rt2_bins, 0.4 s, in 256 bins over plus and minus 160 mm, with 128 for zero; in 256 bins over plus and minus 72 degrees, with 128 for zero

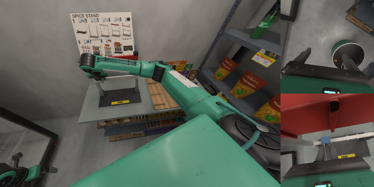R 700 -14 1063, 47 -15 -87, -29 -96 0, 19. L 343 439 823, 0 0 -100, 0 -100 0, 110. Base. Head -26 49. Camera 126 -31 1487, 59 -29 -75, -43 -90 0

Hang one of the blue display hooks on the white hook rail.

0 128 128 121 128 128 128 255 128 128 128 128 128 128 0 128 128 128 128 128
